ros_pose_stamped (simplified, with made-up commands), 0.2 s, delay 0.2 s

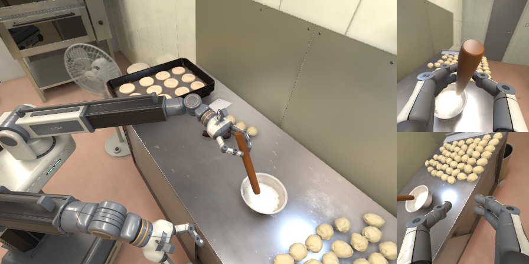R 844 -85 203, 77 12 -63, -10 -95 -30, 41, tips 0 -30 146, 12 29 146, -12 29 146. L 914 235 283, 85 -50 -16, -51 -86 1, 19, tips 0 21 144, 12 -12 146, -12 -17 145. Camera 904 -268 854, -19 67 -72, 96 28 0
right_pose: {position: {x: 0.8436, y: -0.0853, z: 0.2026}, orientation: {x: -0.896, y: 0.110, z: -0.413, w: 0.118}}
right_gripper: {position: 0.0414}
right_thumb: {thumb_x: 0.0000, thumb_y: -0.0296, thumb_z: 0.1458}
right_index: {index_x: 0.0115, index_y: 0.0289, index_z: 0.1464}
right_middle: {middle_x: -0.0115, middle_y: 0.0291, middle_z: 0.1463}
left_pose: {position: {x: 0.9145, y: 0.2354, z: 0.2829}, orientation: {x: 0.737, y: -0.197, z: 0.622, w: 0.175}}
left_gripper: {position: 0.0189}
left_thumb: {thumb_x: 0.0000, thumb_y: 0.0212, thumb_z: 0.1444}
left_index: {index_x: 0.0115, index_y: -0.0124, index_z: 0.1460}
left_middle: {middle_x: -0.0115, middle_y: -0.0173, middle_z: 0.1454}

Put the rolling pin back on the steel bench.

right_gripper: {position: 0.0421}
right_thumb: {thumb_x: 0.0000, thumb_y: -0.0292, thumb_z: 0.1453}
right_index: {index_x: 0.0115, index_y: 0.0290, index_z: 0.1463}
right_middle: {middle_x: -0.0115, middle_y: 0.0293, middle_z: 0.1464}
left_pose: {position: {x: 0.8974, y: 0.2396, z: 0.2838}, orientation: {x: 0.752, y: -0.182, z: 0.615, w: 0.156}}
left_gripper: {position: 0.0040}
left_thumb: {thumb_x: 0.0000, thumb_y: 0.0015, thumb_z: 0.1366}
left_index: {index_x: 0.0115, index_y: -0.0037, index_z: 0.1426}
left_middle: {middle_x: -0.0115, middle_y: 0.0045, middle_z: 0.1357}
